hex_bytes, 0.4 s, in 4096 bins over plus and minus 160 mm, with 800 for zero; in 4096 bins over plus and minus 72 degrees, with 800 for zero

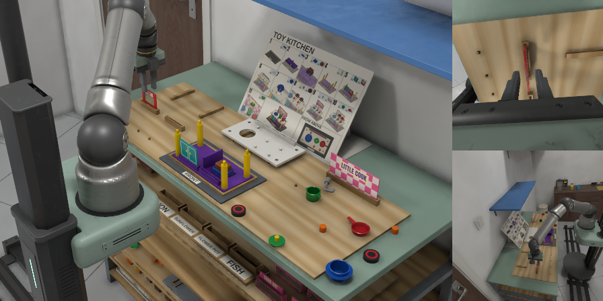R -257 999 1909, 0 100 0, 77 0 64, 26. Base. Camera 1094, 0 55 84, 100 0 0

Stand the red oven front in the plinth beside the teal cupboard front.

7FB7FD9BA7F9809801C42800800800
